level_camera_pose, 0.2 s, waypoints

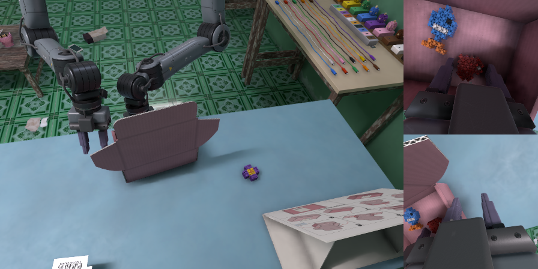R -266 626 417, 0 93 -38, -100 -4 -8, 40. L -143 720 503, 13 94 -31, -92 0 -39, 63. Base. Camera 748, 5 79 61, 100 -6 0
R434656354500593462400496492040 L464680376513594469408500461063 B500500500

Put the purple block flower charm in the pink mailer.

L465671376516592465408502461085
